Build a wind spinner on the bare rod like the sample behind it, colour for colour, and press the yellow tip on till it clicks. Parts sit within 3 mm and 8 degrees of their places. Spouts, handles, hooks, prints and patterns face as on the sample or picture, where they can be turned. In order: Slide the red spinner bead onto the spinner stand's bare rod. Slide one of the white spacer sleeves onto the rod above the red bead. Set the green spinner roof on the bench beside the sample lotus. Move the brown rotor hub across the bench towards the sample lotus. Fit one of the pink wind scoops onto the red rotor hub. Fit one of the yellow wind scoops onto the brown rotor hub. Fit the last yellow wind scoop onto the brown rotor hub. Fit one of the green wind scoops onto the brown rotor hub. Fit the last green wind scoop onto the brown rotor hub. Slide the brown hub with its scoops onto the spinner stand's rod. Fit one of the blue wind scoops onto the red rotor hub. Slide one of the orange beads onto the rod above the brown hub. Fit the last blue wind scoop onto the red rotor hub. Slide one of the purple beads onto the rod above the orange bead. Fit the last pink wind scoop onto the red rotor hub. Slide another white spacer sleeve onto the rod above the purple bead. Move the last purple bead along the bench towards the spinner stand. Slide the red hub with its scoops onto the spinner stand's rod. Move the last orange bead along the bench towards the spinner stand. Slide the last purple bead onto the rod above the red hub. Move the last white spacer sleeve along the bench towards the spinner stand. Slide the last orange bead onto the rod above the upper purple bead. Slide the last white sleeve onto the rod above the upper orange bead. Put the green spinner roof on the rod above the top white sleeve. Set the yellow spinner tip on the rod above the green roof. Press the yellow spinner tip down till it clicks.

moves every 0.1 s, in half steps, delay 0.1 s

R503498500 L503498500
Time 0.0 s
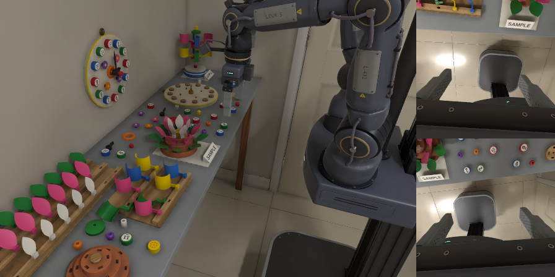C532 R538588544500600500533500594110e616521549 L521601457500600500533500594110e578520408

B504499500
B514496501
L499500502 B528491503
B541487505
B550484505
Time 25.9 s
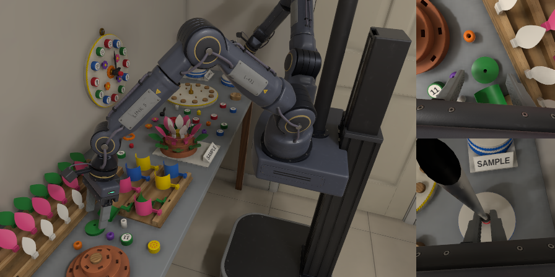C532 R537650666448584518533500594013e595542612 L432661404481597483435500576068e498550431

R501510498500500500507
hold
hold
hold
R500498500
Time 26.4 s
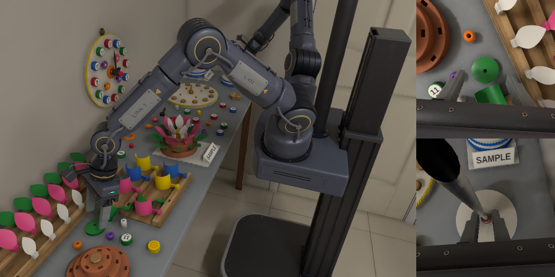C532 R537652666448584518533500594020e595543613 L432661404480597483435500576068e498550431

hold
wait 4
L500508497
L497516495
L495522493
L495524490
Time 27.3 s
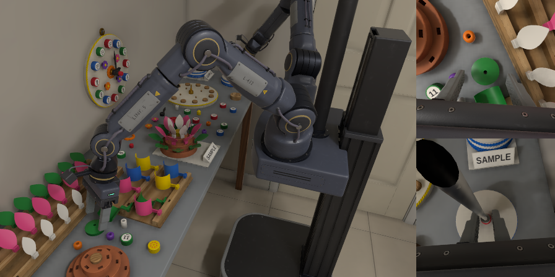C532 R537652666448584518533500594020e595543613 L431663404481597483435500576068e496552430

L498522493
L498516496
L498508499
hold
hold
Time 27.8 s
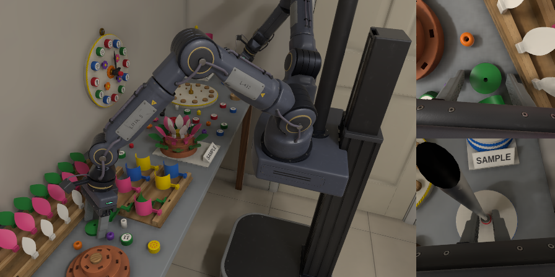C532 R537652666448584518533500594020e595543613 L430668403481597483435500576068e494555429

L501498498500498500460
L501498498500498500460
L501498498500500500460
hold
L501500498500500503460
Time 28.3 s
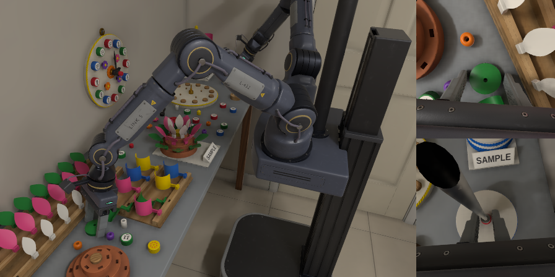C532 R537652666448584518533500594020e595543613 L430668403481597483435500576051e494555430

L501500498500500503490
L503500500500500500490
L503500500501500498490
hold
L501500498500500500500
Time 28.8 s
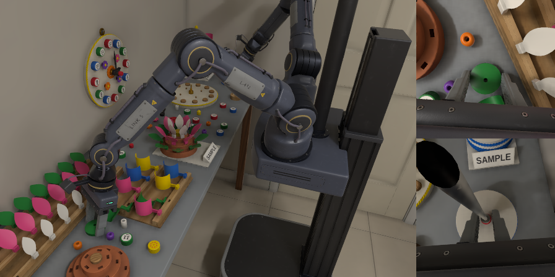C532 R537652666448584518533500594020e595543613 L431668403480597483435500576050e495555429

hold
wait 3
R507490498 L501488498
R515478494 L501472498
R530462489 L500446500
R537448484 L502426501
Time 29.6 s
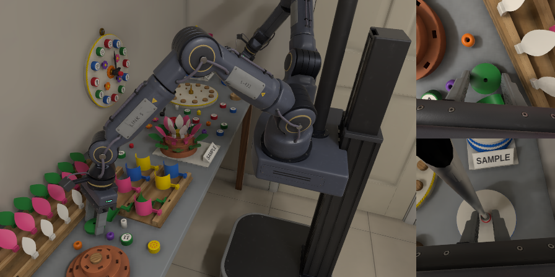C532 R539648665448584518533500594020e597539609 L431664402480597483435500576050e497552430

R527424489 L503408503
R512406495 L505396504
R503394500 L511392515
R501396498500500500500 L522400526500498500500
R501394498 L535408545500496500500
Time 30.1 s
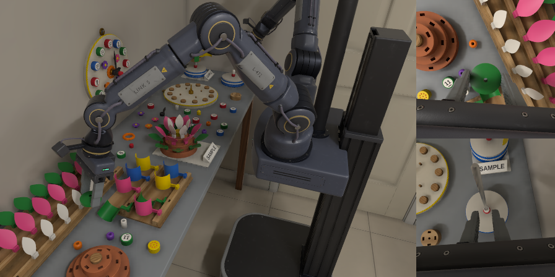C532 R544625663448584518533500594020e598527594 L432637405480597483435500576050e510537433

R501396493500500497500 L545426561500496500500
R500402482498500493500 L553450571498496499500
R496408465496500489540 L560468581501494498500
R492422441493498481540 L564482588501494498500
R493440421491500474540 L566494587500494500500
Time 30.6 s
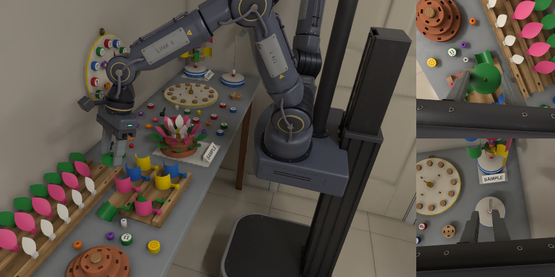C532 R543598658454587517534499594020e601520579 L446622424481597482431499573050e526525438

R494464411489500470540 L564500588500494500500
R493486405487500468540 L566500589500494500500
R490508406486500467536 L564498588501494498500
R492522407487500468500 L564498588501494498500
R494546417489500473500 L563500587501494498500
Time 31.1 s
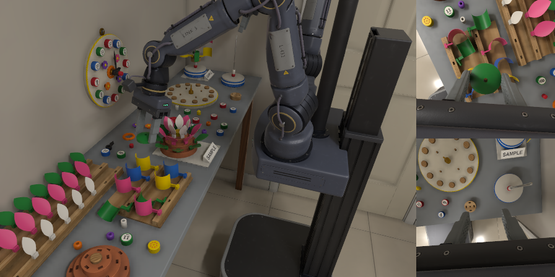C532 R540593633482598507533500594060e604519573 L463621449482596481427500569050e536520441

R495568425489500475500 L564500588500494500500
R497584448493500481500 L564498588500494500500
R499594470496500489500 L564498588501494498500
R501602483 L566500589501494498500
R501602493 L566500587500494500500e498498527
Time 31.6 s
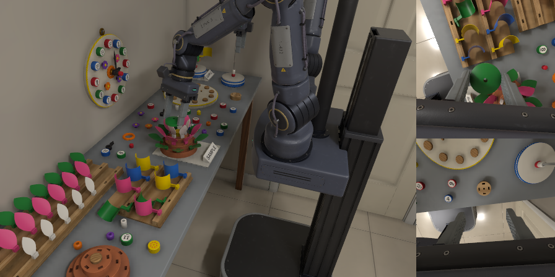C532 R539615618500600500533500594066e598522583 L481621474483596480424500565050e540518446

R501602498e474526556 L564500588500494500500
R503600500 L563500587501494498500
R503604500 L566502589501494498500
R501598498500500500500 L564510585503494500500
R501588498 L563526584503494500500
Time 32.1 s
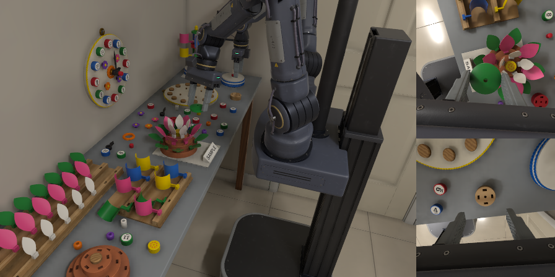C532 R539644618500600500533500594066e589531599 L498622498484596479420500560050e539518459

R501570498 L555542578500496500500
R501550496 L548564564500496500500
R500530497 L538582551
R501512498 L527596533503498500500
L516600519
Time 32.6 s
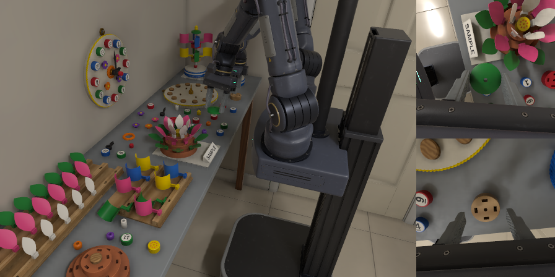C532 R539659618500600500533500594066e583537606 L511639517485596478418500557050e537524484

L508592506
L503582500
L500556497
L501534496
L501514498
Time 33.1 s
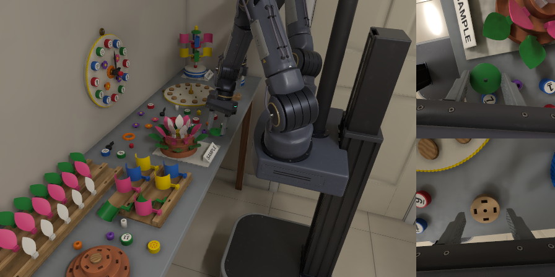C532 R539659618500600500533500594066e583537606 L512660518485596479418500557050e534534499

L501502498500500500500
hold
hold
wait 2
L501500496
hold
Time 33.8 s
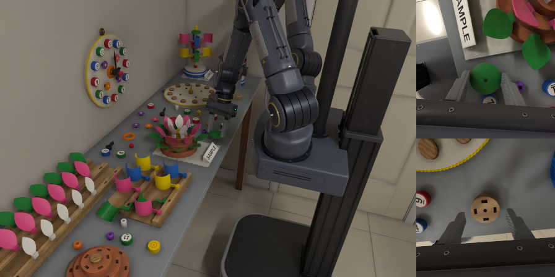C532 R539659618500600500533500594066e583537606 L513662518485597479418500557050e534534500

L500498497
hold
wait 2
L503508497
L503516497
L501520498501500498500
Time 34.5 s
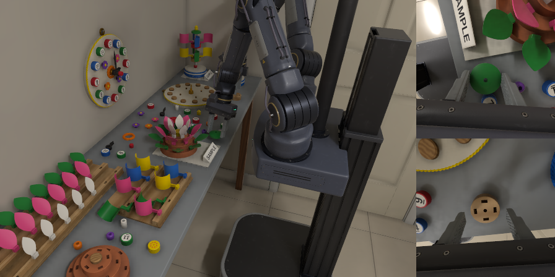C532 R539659618500600500533500594066e583537606 L513663518485597479418500557050e534535501

L501522498
L501520498
L500514497
hold
L501500498
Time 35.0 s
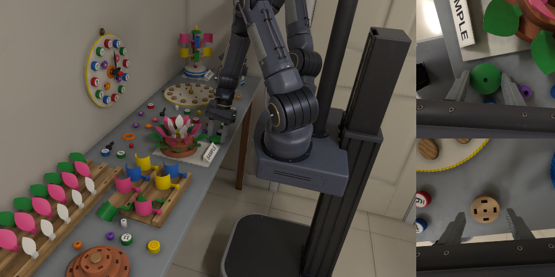C532 R539659618500600500533500594066e583537606 L512668518486597479418500557050e533538504

hold
hold
L501500498500500500510
hold
hold
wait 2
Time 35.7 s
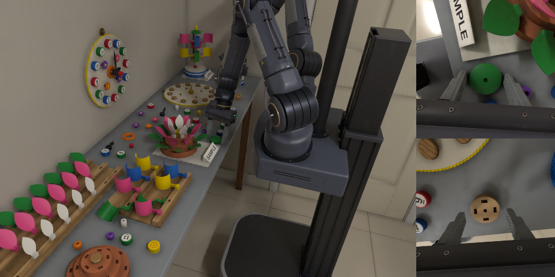C532 R539659618500600500533500594066e583537606 L513668518486597479417500556060e533538504

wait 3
R500510497
R500520497
R501526498
R501528498
R501526498
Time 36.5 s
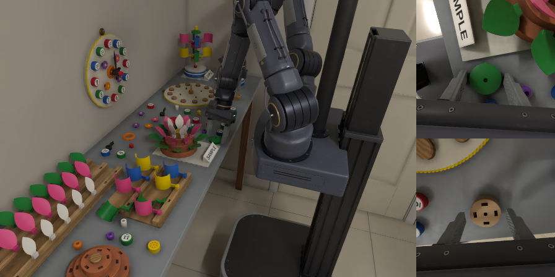C532 R539664618500600500533500594066e580540609 L513668518486597479417500557060e533538504

R501518498
R501508496
hold
R501498498
R501498498500500500460
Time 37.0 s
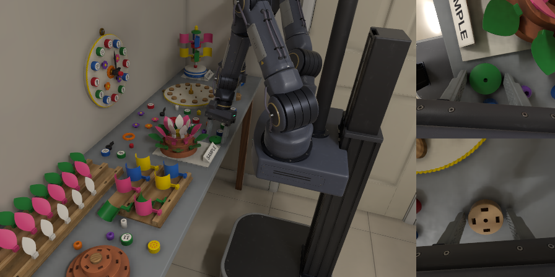C532 R539668618500600500533500594066e578541610 L513668518486597479417500556060e533538504

R501498498500500500460
R501498498500500500460
hold
R501498498502500501460
R503498497502500501490
R503498497500500500490
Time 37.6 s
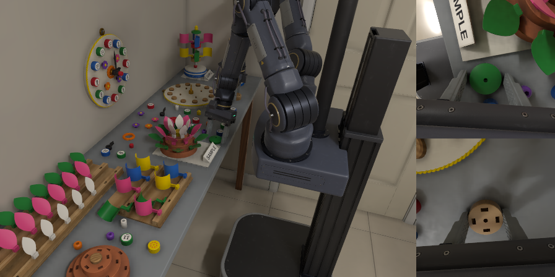C532 R539668618500600500533500594053e578541610 L513668518486597479417500556060e533538504

R501500498500500500490
hold
hold
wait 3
R500488497 L500488497
R498474496 L500472497e497482476
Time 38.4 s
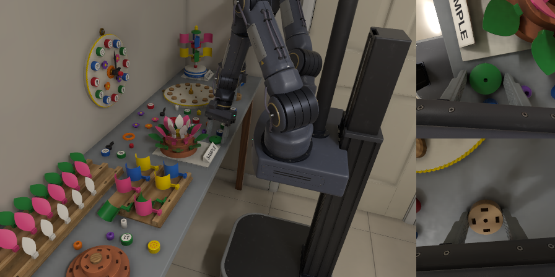C532 R539667618500600500533500594053e579541609 L512667518486597479417500557060e533538504

R497458482 L503450497e501468459
R494452464 L501430496e508458444
R486464433 L499410492500502500500e513450425
R478482408 L497402485500504500500
R476490398e473492482 L490404471500510497500
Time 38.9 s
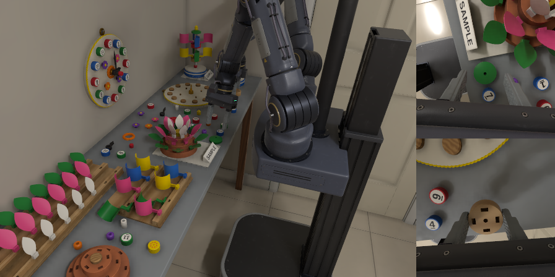C532 R536658605500600500533500594053e579534602 L512647517485597479418500558060e535526486

R475492396 L483408455501516496469
R475492393 L476422435502522494500
R477492394 L470442420501528493500
R477492394 L465462411502532491500
R477494400 L465480408502532491500
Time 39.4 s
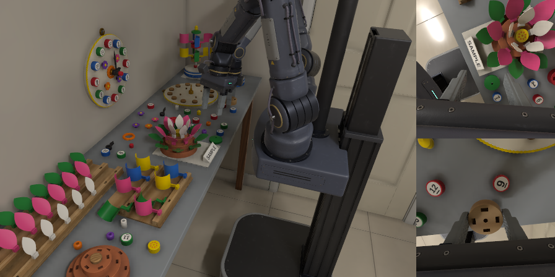C532 R529656576500600501533499594053e568532595 L505628499488598485434503575046e538518456

R479502410 L465492402501534493500
R484512429 L465498402501534493500
R492518460 L463500404502534491500
R497520485 L465498405502534491500
R501514496 L466498404502536491500
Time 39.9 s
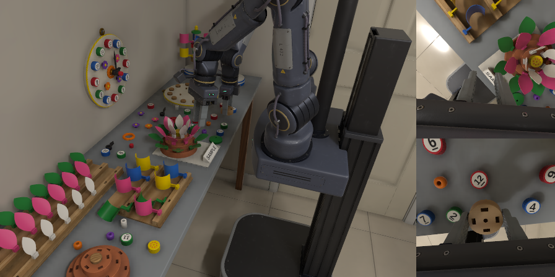C532 R525660561500600500533500594053e555535589 L494627472492599491461505592029e543519436

L465500405502536491500
L465500405501534493500
L465498405501534493500
L465498405502536491500
L465500402502536491500
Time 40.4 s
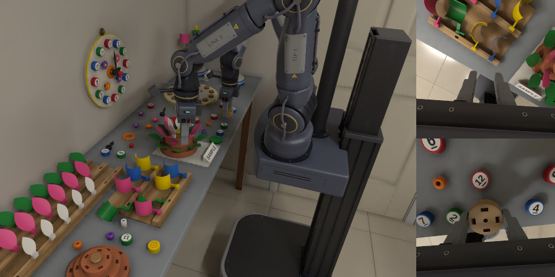C532 R525660561500600500533500594053e554535589 L484627446498600495493504600029e545520431

L465504405501534493500
L465510405501536493500
L468528410504534493500
L470546415502530494500
L476568430501526496500
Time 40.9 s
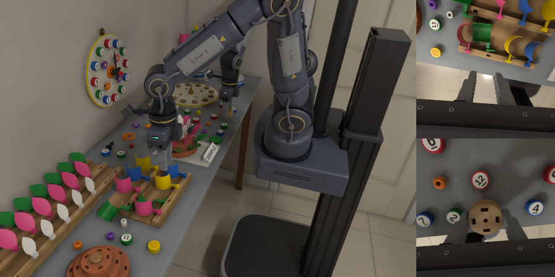C532 R525660561500600500533500594053e554535589 L475634421504600498524501597029e531524431

L484584450501520496500
L492582472500510497500
L498574487498506499500
L500550497
L500530500
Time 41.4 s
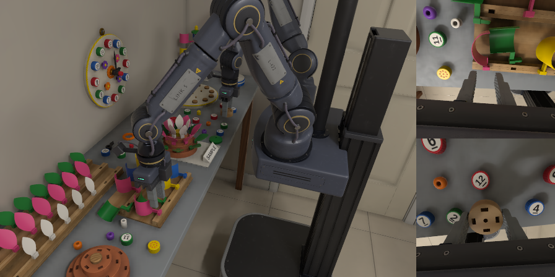C532 R525660561500600500533500594053e554535589 L472654413507600498534500594029e515534429

L502512501
hold
hold
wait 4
L503498503
hold
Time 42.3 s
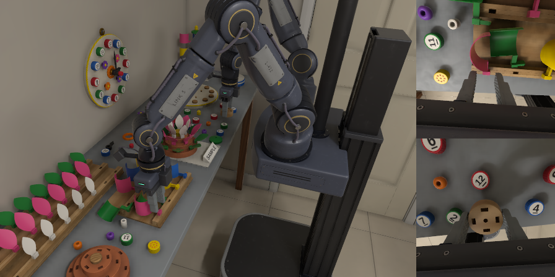C532 R525660561500600500533500594053e554535589 L472656413507600498534500594029e514535429

hold
hold
R502508501
R502520501498498499500
R499526502
R500528503e473520504
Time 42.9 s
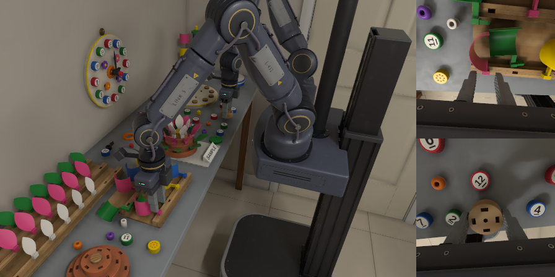C532 R525663561500600500532500595053e551537589 L472656413507600498534500594029e514535429

R502522501e480516502
R503514500e486510498
R503506500
hold
hold
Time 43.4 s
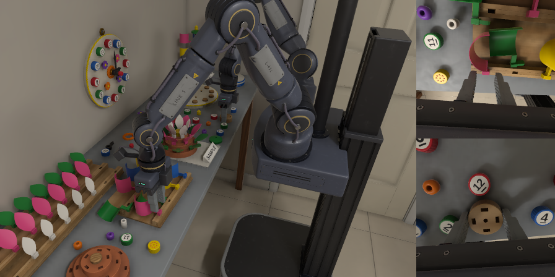C532 R525668561500600500533500595053e547540589 L472656413507600498534500594029e514535429

hold
R502500501500500500510
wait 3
R503500500
hold
hold
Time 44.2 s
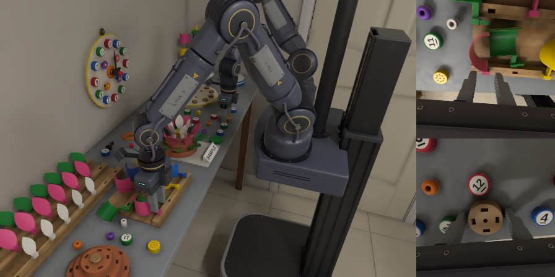C532 R525668561501600500533500595063e547540589 L472656413507600498534500594029e514535429

hold
L503506500500498503500
L503516500502496504500
L504522501502496504500
L504524501500496503500
L504522501
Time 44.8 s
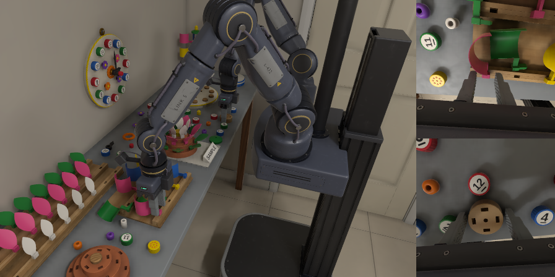C532 R525668561501600500533500595063e547540589 L472661413504600499531500595029e512537428

L502514501
L502506501
hold
hold
L503498500502500501471
hold
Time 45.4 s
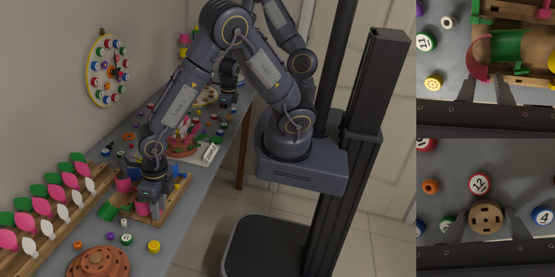C532 R525668561501600500533500595063e547540589 L472663413504600499531500595029e511538427

hold
hold
hold
hold
hold
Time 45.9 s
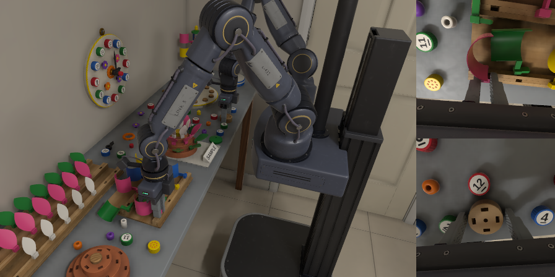C532 R525668561501600500533500595063e547540589 L473663413504600499531500595013e511538427

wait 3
R500488500 L500488500
R502474501 L500476500
R503454503 L502462501
R508438509500502500500 L503450503
R521430531500508500500 L501430508
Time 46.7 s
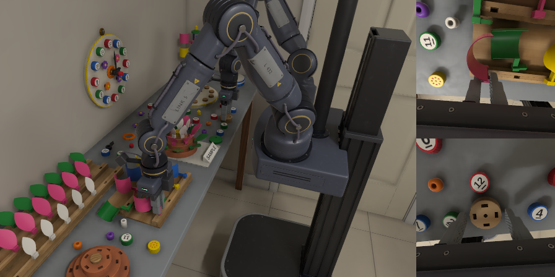C532 R525660561500600500533500594063e557534591 L472657413504600499531500595013e516534428

R535438555500514500500 L500416516
R545456574500518500500 L500408531500502500500
R553476586500518500500 L500410550500504500500
R553486589500520500500 L499428570500504500500
R555488590500520500500 L498444587500506500500
